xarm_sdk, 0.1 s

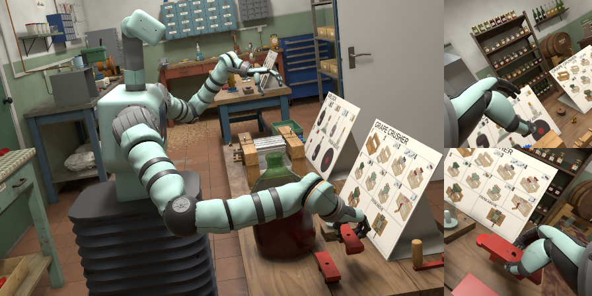R 550 -392 850, -1 36 -93, 100 4 0, 29, tips 13 17 105, 20 58 105, 5 58 105. L 491 319 1121, 31 -40 -86, -93 8 -37, 62, tips 13 -1 104, 20 -77 105, 5 -76 105. Base. Camera 274 -1403 1409, 0 96 -27, 99 -4 -15
right.set_servo_cartesian([549.8, -391.6, 850.1, 179.9, -21.0, 92.5])
right.set_gripper_position(306)
right.move_thumb(13.0, 16.8, 104.5)
right.move_index(19.9, 58.5, 105.3)
right.move_middle(4.8, 58.2, 105.1)
left.set_servo_cartesian([490.8, 318.6, 1121.0, -156.8, -20.2, -103.4])
left.set_gripper_position(658)
left.move_thumb(12.6, -1.4, 104.2)
left.move_index(19.7, -76.6, 105.3)
left.move_middle(4.9, -76.3, 105.3)
base.move(0.0, 0.0, 0.0)

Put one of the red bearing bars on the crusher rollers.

right.set_servo_cartesian([549.6, -390.8, 852.6, 179.9, -21.1, 92.5])
right.set_gripper_position(154)
right.move_thumb(14.7, 34.4, 100.5)
right.move_index(19.1, 50.7, 103.4)
right.move_middle(5.4, 50.3, 102.9)
left.set_servo_cartesian([490.9, 318.6, 1121.0, -156.8, -20.2, -103.3])
left.set_gripper_position(656)
left.move_thumb(12.6, -1.7, 104.2)
left.move_index(19.7, -76.8, 105.3)
base.move(0.1, -0.3, 0.0)
